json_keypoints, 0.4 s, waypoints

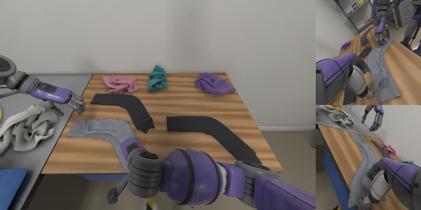R 315 95 816, 3 2 -100, 86 51 4, 62, tips 15 8 124, 21 85 125, 4 85 125, -12 86 121. L 463 346 902, 0 0 -100, -10 100 0, 57, tips 15 -11 125, 21 -82 125, 4 -83 125, -13 -83 121. Base. Head 0 50. Camera 165 0 1303, 64 0 -77, 0 -100 0
{"right": {"points": [311.6, 92.3, 936.3, 280.1, 73.7, 814.9, 350.7, 115.3, 817.9], "thumb": [15.0, 8.1, 124.0], "index": [20.9, 85.2, 125.4], "middle": [3.9, 85.1, 125.1], "ring": [-12.5, 85.7, 121.5]}, "left": {"points": [462.9, 346.1, 1022.0, 459.1, 384.2, 901.9, 466.8, 307.8, 902.0], "thumb": [14.8, -10.9, 124.6], "index": [20.6, -82.3, 124.9], "middle": [4.3, -82.8, 125.0], "ring": [-12.5, -82.9, 121.3]}, "base": [0.0, 0.0, 0.000], "head": [-0.001, 0.871]}

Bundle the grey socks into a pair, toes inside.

{"right": {"points": [314.3, 93.6, 934.4, 288.0, 78.1, 813.3, 347.2, 113.0, 815.5], "thumb": [15.0, 15.5, 124.0], "index": [20.9, 78.2, 125.4], "middle": [3.9, 78.3, 125.1], "ring": [-12.5, 78.2, 121.5]}, "left": {"points": [463.6, 346.2, 1022.0, 459.7, 384.5, 902.0, 466.6, 307.7, 902.0], "thumb": [15.0, -10.3, 124.2], "middle": [3.5, -82.9, 125.2], "ring": [-12.3, -82.7, 122.1]}, "base": [-0.7, 0.4, 0.000], "head": [-0.002, 0.868]}
